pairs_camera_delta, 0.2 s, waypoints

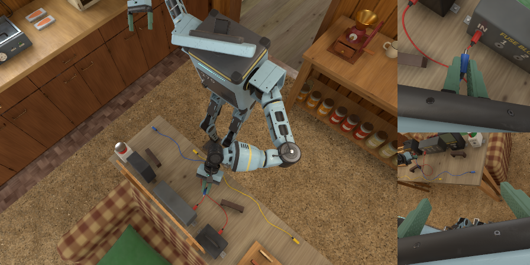R -281 -507 1243, -1 97 24, -87 -13 48, 110. L 32 268 1194, -19 85 49, -92 -33 22, 12. Base. Camera 1308, -5 -46 -89

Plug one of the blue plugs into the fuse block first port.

R: position x=+1 y=+0 z=-1 | L: position x=-28 y=+3 z=+17 rotation rx=+0.4 ry=+4.3 rz=+8.4 grip=-11 | base forward=+0 left=+0 turn_left=+0.0
